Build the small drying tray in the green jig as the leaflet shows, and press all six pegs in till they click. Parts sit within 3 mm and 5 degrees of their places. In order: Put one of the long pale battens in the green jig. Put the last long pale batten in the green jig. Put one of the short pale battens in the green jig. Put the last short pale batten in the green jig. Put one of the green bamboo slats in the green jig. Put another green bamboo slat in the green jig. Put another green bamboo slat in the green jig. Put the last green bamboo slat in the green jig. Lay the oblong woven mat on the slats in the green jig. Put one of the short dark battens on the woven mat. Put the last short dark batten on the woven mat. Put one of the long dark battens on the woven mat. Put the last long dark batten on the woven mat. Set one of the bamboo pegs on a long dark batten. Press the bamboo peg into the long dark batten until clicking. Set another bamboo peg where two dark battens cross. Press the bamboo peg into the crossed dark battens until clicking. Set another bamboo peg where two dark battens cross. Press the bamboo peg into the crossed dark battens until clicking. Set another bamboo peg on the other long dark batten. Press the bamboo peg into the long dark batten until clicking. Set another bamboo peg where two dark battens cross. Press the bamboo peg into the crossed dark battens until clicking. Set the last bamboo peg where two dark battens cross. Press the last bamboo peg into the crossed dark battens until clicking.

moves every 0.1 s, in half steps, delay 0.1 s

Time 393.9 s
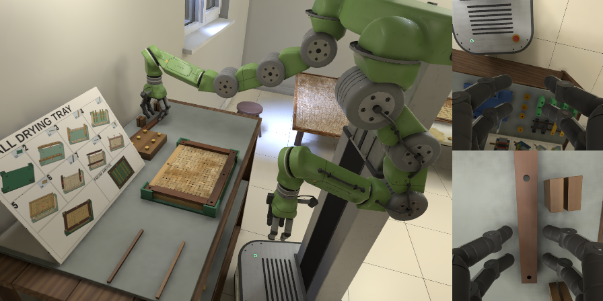C534 R440654535500600500406500533033t519476647i518524647m482524647r482476647e514601515 L555667399500600500493500400035t519525646i518475647m482475647r482525647e630623394

R502524500t500506500i500495500m500495500r500506500
R502514500m500495500
Rt500506500i500495500m500495500r500506500
Ri500495500m500495500r500505500
Rt500502499i500499499m500499499r500502499
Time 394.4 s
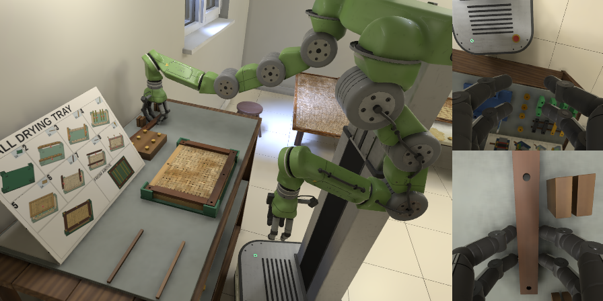C534 R440658535500600500406500533022t519482647i518520647m482519647r482481647e514602515 L555667399500600500493500400035t519525646i518475647m482475647r482525647e630623394

Rt500513495i500482493m500482493r500518493
R500502500t500523488i500468483m500468483r500532483
R500498500t500526487i500465481m500465481r500535481
R502486500i500467482m500467482r500533481
R502468498i500466482m500467482r500534481
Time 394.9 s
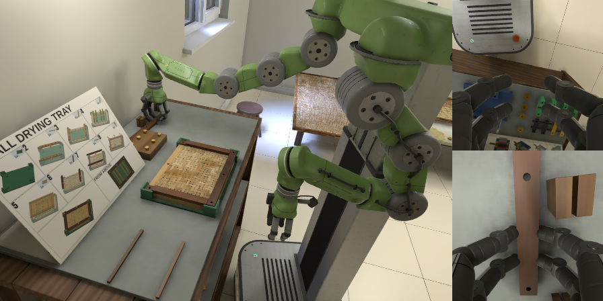C534 R440657535500600500406500533018t519484646i518517646m482517646r482483646e514602515 L555667399500600500493500400035t519525646i518475647m482475647r482525647e630623394

R502448498
R505438492500498502500i500466481m500466481
R516446478500492502500
R530460461500486502500
R537474449498482502500
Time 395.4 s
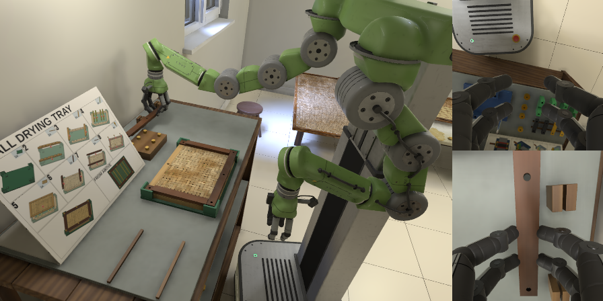C534 R442645531498600500404498528018t519484646i518517646m482517645r482484646e515604513 L555667399500600500493500400035t519525646i518475647m482475647r482525647e630623394

R540482440498480504500
R546490424496482504500
R549494408496486504500
R551500389
R553506371500500498500
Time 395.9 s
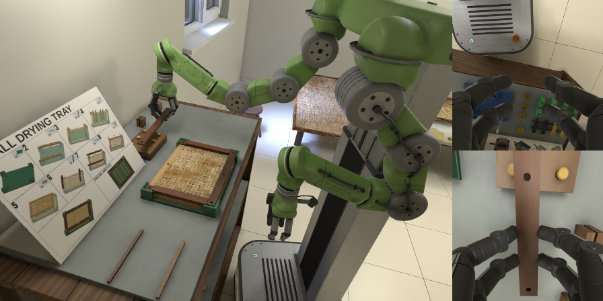C534 R454642510494600498401494515018t519484646i518517646m482517645r482484646e527612503 L555667399500600500493500400035t519525646i518475647m482475647r482525647e630623394

R556510361503506494500e557492437 Le500502500
R558512361503510492500
R557512371501512494500e549484449 Le498500498
R551514389501512494500e542482460 Le500502500
R538514419e529484473 Le500504500
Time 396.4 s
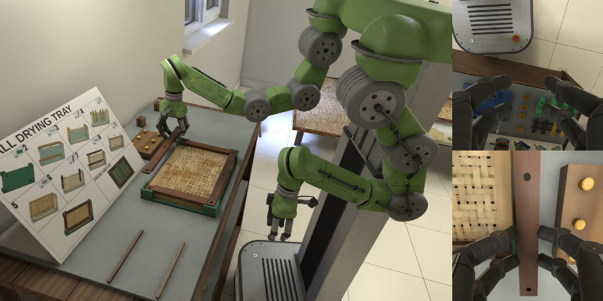C534 R468645477498600501403498523017t519484646i518517646m482517645r482484646e541609489 L555667398500600500493500400035t519525646i518475647m482475647r482525647e630623394

R523512452500504498500
R510508479
R505502494
hold
R502498502498500500500
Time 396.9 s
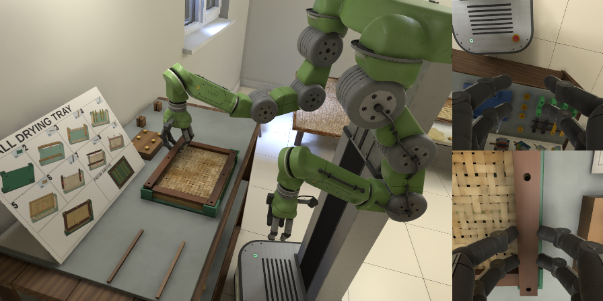C534 R471647471499600501403499525017t519484646i518517646m482517645r482484646e543609487 L555667399500600500493500400035t519525646i518475647m482475647r482525647e629623394

hold
hold
R500500500498498500500
R500502500496498500500
R500506502
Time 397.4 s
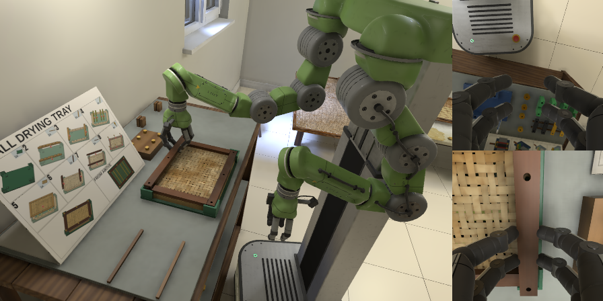C534 R471648471500600499403500524017t519484646i518517646m482517645r482484646e542610487 L555667399500600500493500400035t519525646i518475647m482475647r482525647e629623394

R502512502
R502516500
R502514500t499523489i500469484m500469485r500530485
R502510500t499518492i500474489m500475489r500524489
Rt500515493i500479491m500479491r500520491
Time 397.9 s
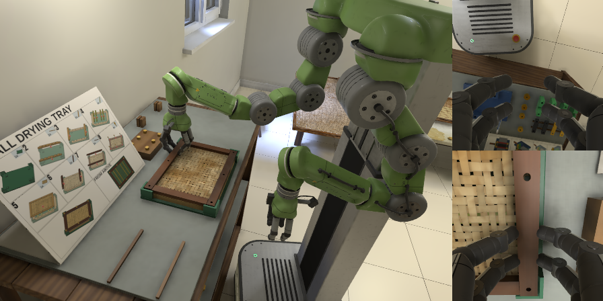C534 R471651471500600499403500524018t518484646i518518646m482517646r482483646e543612487 L555667399500600500493500400035t519525646i518475647m482475647r482525647e629623394

Rt500513495i500482493m500483494r500517494
Rt500507498i500491497m500491498r500508498
Rt500508497i500490496m500490497r500509497
Rt500508497
Rt500506498i500492498m500492498r500506498
Rt500502499i500497499m500497499r500502499
Rt500499500i500501500m500501500r500499500
Rt500499500i500501500m500501500r500499500
R502498500t500498500i500502500m500502500r500498500
R502496502t500497500i500502500m500502500r500498500
R502492502t500493500i500506500m500506500r500494500
R502478500i500505500m500505500
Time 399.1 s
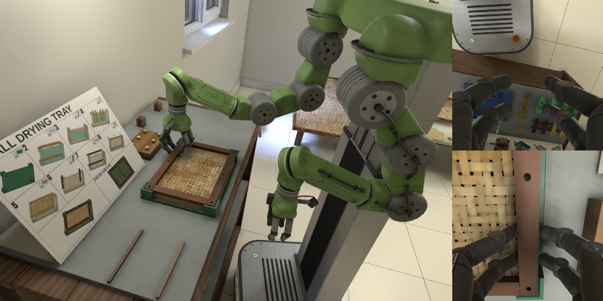C534 R471651471500600499403500524026t519480647i518521646m482521647r482480646e543612487 L555667399500600500493500400035t519525646i518475647m482475647r482525647e629623394

R502466500i500503500
R500458500500498500500
R498460502500492500500
R494470501498476502500
R492484501496460502500
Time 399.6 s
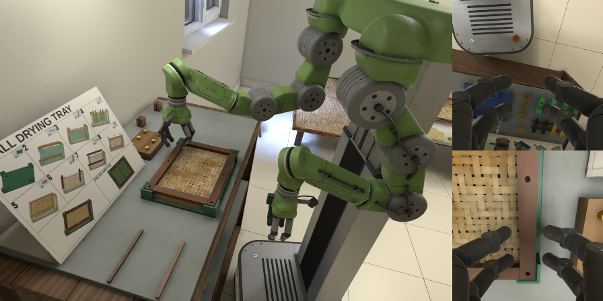C534 R470642471500600499402500520035t519475647i518525646m482525647r482475646e541606487 L555667399500600500493500400035t519525646i518475647m482475647r482525647e629623394

R490492501496444504500
R488492503494436503500
R488494501493434505500
R488494501495434508500
R486496501495432508500
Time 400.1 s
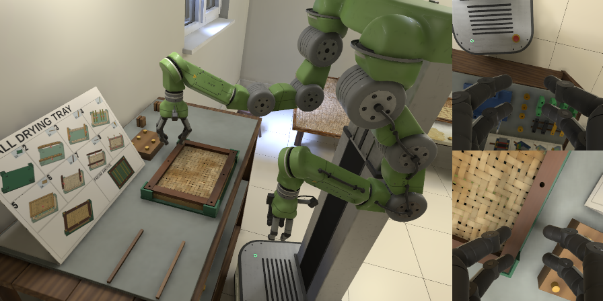C534 R467640471499600493405496468035t519475647i518525646m482525647r482475646e540603488 L555667399500600500493500400035t519525646i518475647m482475647r482525647e629623394

R482496500495432508500
R478498500495432508500
R476498498495432510500t500503500i500498500m500497500r500502500
R476500498495432512500t500505500i500495500m500495500r500504500
R476500498495432512500
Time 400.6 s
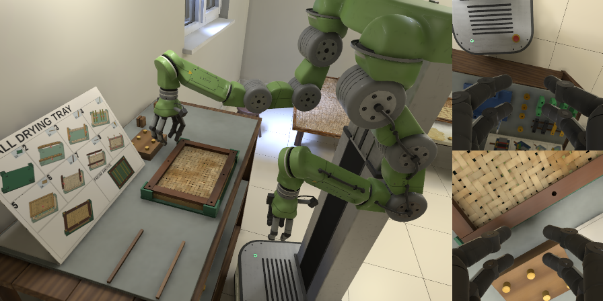C534 R461640470497599488441488420033t519476647i518525646m482524647r482476646e536600489 L555667399500600500493500400035t519525646i518475647m482475647r482525647e629623394

R476498500497432514500t500504499i500494499m500494498r500505499
R474500499497432514500t500511496i500484494m500483494r500516495
R474502497497434514500t499500500i500500501m500500501r500500501
R476500498497434514500t500497502i500503502m500504502
R478502498496436516500t500494502i500508503
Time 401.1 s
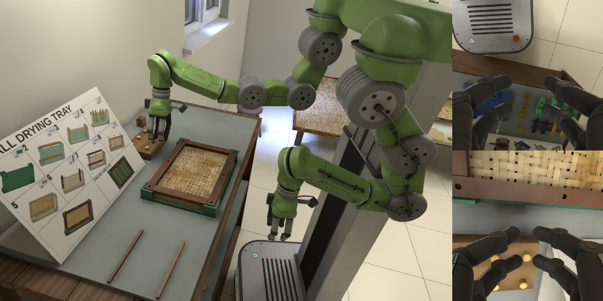C534 R454641470496598482499482402015t518484645i518515645m482514645r482485645e531597490 L555667399500600500493500400035t519525646i518475647m482475647r482525647e629623394

R478500498498436516500r500497501
R480502496498438516500r500499500
R482502496498438518500
R484504496496436518500
R484502496498436518500
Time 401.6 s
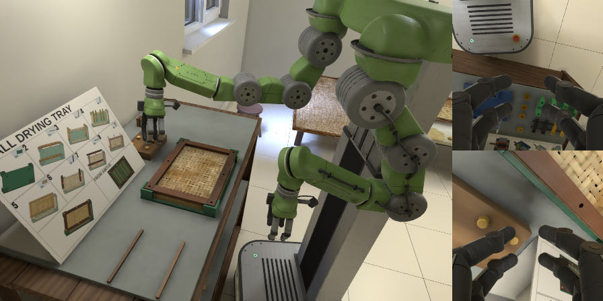C534 R448641468494597477555484418025t518479646i518520647m482520647r482480647e527595491 L555667399500600500493500400035t519525646i518475647m482475647r482525647e630623394

R486502497498436520500
R488502497498438520500
R488504497498440520500
R490504495498446518500
R492504497501462514500
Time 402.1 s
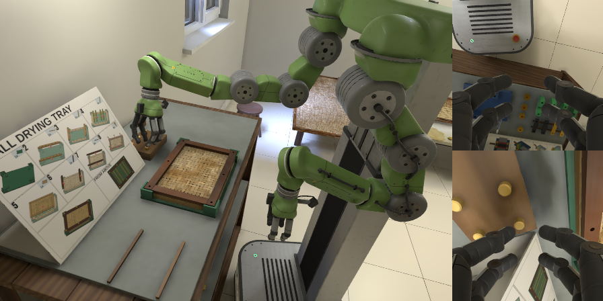C534 R444643467493595471592495461025t518479646i518521647m482520647r482480647e525594491 L555667399500600500493500400035t519525646i518475647m482475647r482525647e630623394

R496504498501478510500
R500502498500490504500
hold
hold
R502500500
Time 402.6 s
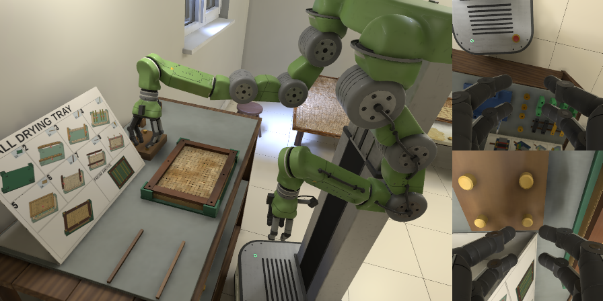C534 R443643466492595470597500475025t518479646i518521647m482520647r482480647e525594491 L555667399500600500493500400035t519525646i518475647m482475647r482525647e630623394

hold
R502502500
R502508502
R502518502
R500524500
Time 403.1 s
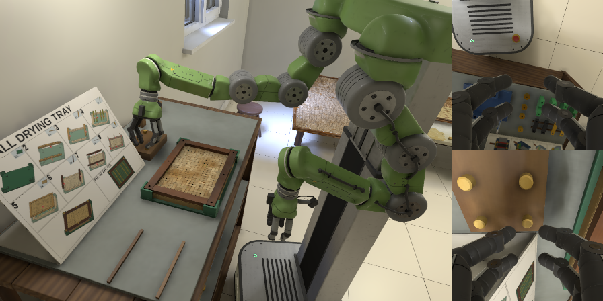C534 R443645467492595470597500475025t518479646i518521647m482520647r482480647e525595491 L555667399500600500493500400035t519525646i518475647m482475647r482525647e630623394

R502522500500502500500
R502512500t500502500i500497500m500497500r500503500
R502504500t500504500i500495500m500495500r500505500
Rt500504500m500495500r500505500
Rt500504500i500495500m500495500r500505500
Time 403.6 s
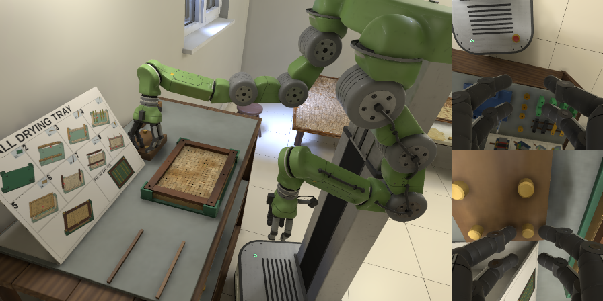C534 R443648467492595470597500474021t518482646i518519647m482517647r482482647e525597491 L555667399500600500493500400035t519525646i518475647m482475647r482525647e630623394

Rt500504500i500495500m500495500r500505500
Rt500504500i500495500m500495500r500505500
Rt500504500i500495500m500494500r500505500
Rt500504500i500495500m500494500r500505500
Rt500499500i500499500m500494500r500505500
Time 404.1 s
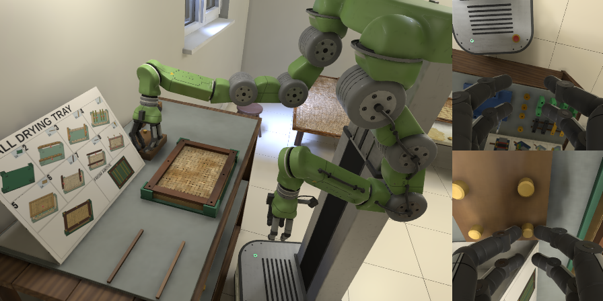C534 R443648467492595470597500474012t518487647i518515647m482510647r482489647e525597491 L555667399500600500493500400035t519525646i518475647m482475647r482525647e629623394

Rt500499500m500495500r500506500
Rt500503499i500495499m500497499r500503499
Rt500508497i500490496m500493496r500507496
Rt500509497i500487496m500490495r500509495
R502494500i500488495m500491495
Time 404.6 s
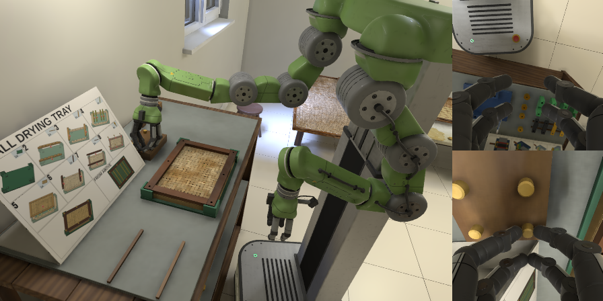C534 R443648467492595470597500474010t518488646i518514647m482506646r482493646e525597491 L555667399500600500493500400035t519525646i518475647m482475647r482525647e629623394

R502484500
R502474500t500506498i500490496m500493497r500507497
R502468500t500504498i500493497m500496498r500504498
R502466500t500504499i500494498m500497499r500503499
R504464498
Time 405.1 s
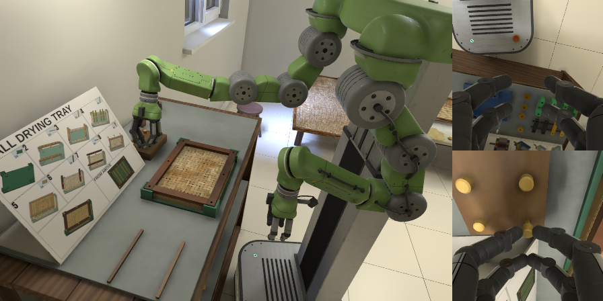C534 R443643467492595470597500474010t518488647i518513647m482506646r482493646e524594491 L555667399500600500493500400035t519525646i518475647m482475647r482525647e630623394

R511462493500502500500
R518466484502506498500
R529474473504520496500
R542484464505536494500
R550494463505546494500
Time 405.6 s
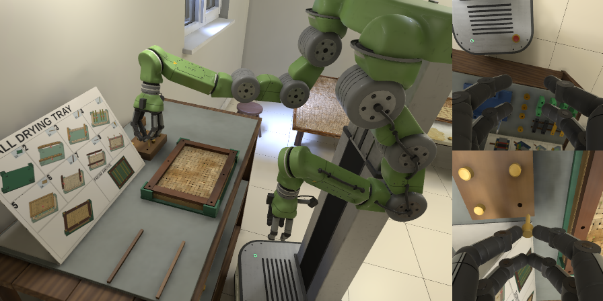C534 R448636463490596473593499465010t518487647i518513647m482506646r482493646e529594488 L555667399500600500493500400035t519525646i518475647m482475647r482525647e630623394

R554496465507550495500t500506498i500493498m500495498r500505498
R566498466507554495500t500506497i500492497m500494497r500506497
R576498463504558496500t500507497i500490497m500493497r500507497
R586498464504560498500i500489496m500492496r500508496
R592498467504560498500t500507497i500488495m500491496r500508496
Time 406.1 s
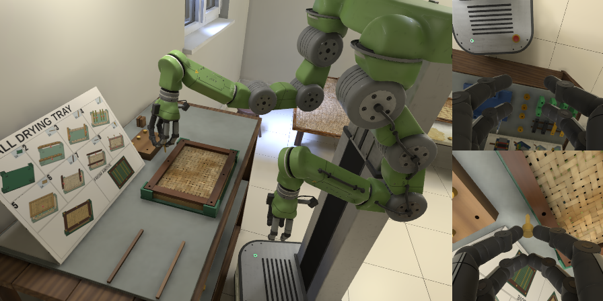C534 R464635454483597484566499425009t518488647i518513647m482506646r482494646e546603484 L555667399500600500493500400035t519525646i518475647m482475647r482525647e629623394

R596500469502558500500
R597500472502560500500
R595502473502560502500i500489496e570514503
R591502475502558504500
R583506476500554504500
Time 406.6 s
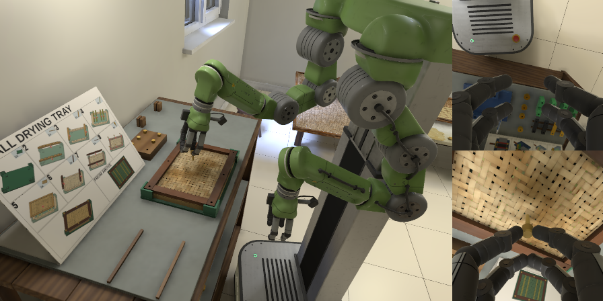C534 R488635447475597497518502402009t518488647i518513647m482505646r482494646e565608484 L555667398500600500493500400035t519525646i518475647m482475647r482525647e629623394

R576508480499550506500
R570510481499546506500
R566510482497540506500
R554510485498526504500
R539510488500512500500
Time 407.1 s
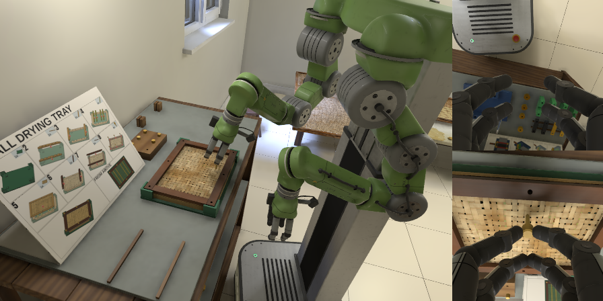C534 R507636442470595507477500403009t518488647i518513647m482505646r482494646e574612487 L555667398500600500493500400035t519525646i518475647m482475647r482525647e629623394

R521506494500504498500i500490496m500493497r500507497
R508504499t500504499i500493498m500496499r500504499
Ri500494498m500497499r500503499
R500500500500500500500
Rm500496498
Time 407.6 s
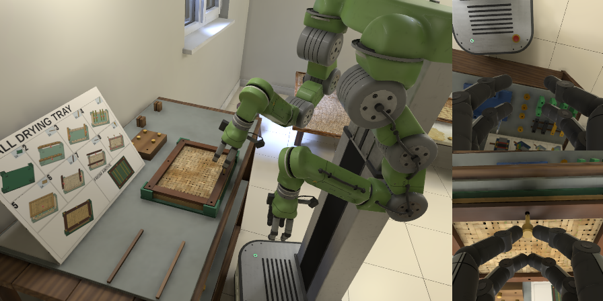C534 R510638441470595508474500403010t518488647i518513647m482506646r482493646e575612487 L555667399500600500493500400035t519525646i518475647m482475647r482525647e630623394

hold
R500502502
R498506502
R498508502
R500508502502500500500
hold
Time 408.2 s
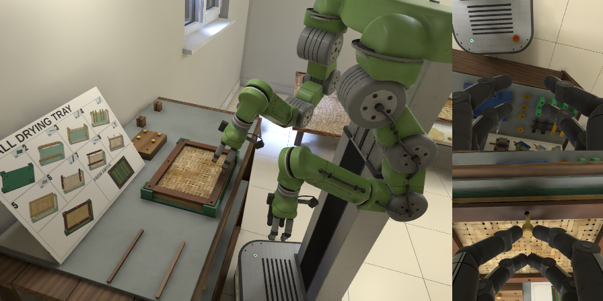C534 R510639441470595508474500403010t518488647i518513647m482506646r482493646e575613487 L555667399500600500493500400035t519525646i518475647m482475647r482525647e630623394

R500502500
hold
hold
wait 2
R500500502
hold
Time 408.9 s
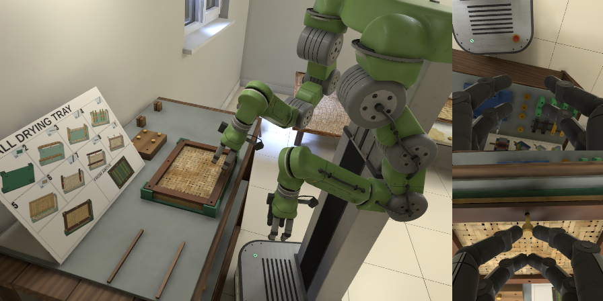C534 R510639441470595509474501403010t518488647i518513647m482506646r482493646e575613487 L555667398500600500493500400035t519525646i518475647m482475647r482525647e630623394

hold
hold
R502502502
R502506502
R502508500
R500510500
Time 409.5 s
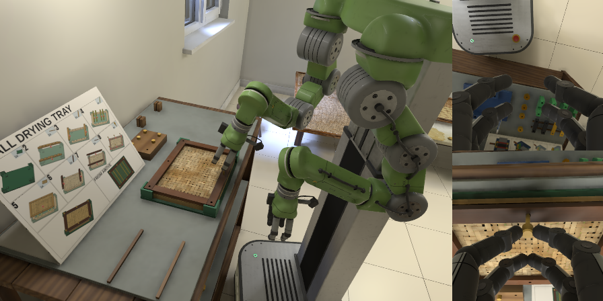C534 R510640441470595509474501403010t518488647i518513647m482506646r482493646e575614488 L555667399500600500493500400035t519525646i518475647m482475647r482525647e630623394

R500510500
Rt500504499i500495499m500497499r500503499
Rt500501500i500498500m500499500r500501500
R500502502t500499500i500501500m500501500r500499500
Rt500498500i500501500m500501500r500499500
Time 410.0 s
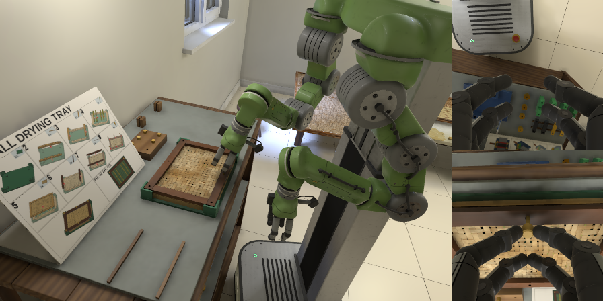C534 R510642441470595509474501403011t518487647i518514648m482507647r482492647e575615488 L555667398500600500493500400035t519525646i518475647m482475647r482525647e630623394

Rt500498500i500502500m500502500r500498500
Rt500497500i500503500m500503500r500497500
Rt500495500i500506500m500508500r500492500
Rt500495499i500505499m500510500r500490500
Rt500497499i500502499m500509500
